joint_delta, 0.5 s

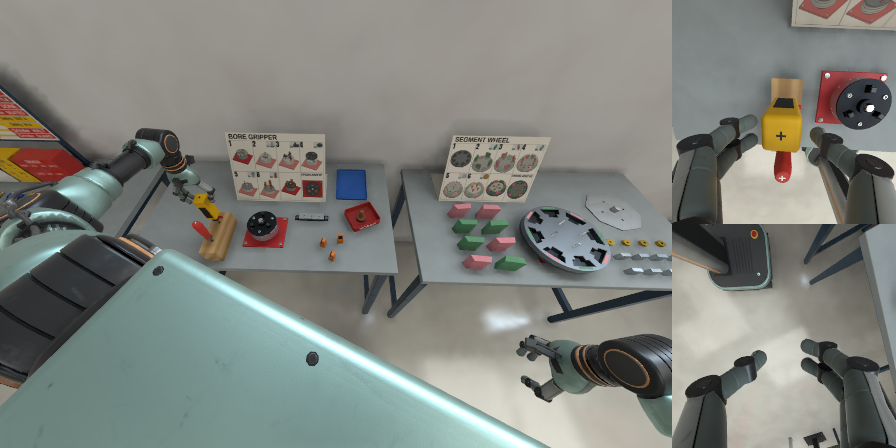R joints -22 61 130 54 -90 34, 317 -360 222, 0 1 -100, 100 0 0, 37, tips 0 -28 145, 12 26 147, -12 26 147. L joints -4 71 69 71 -79 93, 375 684 222, 0 4 -100, 39 -92 -3, 57, tips 0 37 145, 12 -37 147, -12 -37 146. Torso joints 930. Base. Camera 116 32 830, 50 24 -83, 43 -90 0

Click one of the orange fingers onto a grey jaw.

R500501500501500500499t500501500i500499500m500500500 L436567634559513418501t500500500i500499500m500500500 B500500500
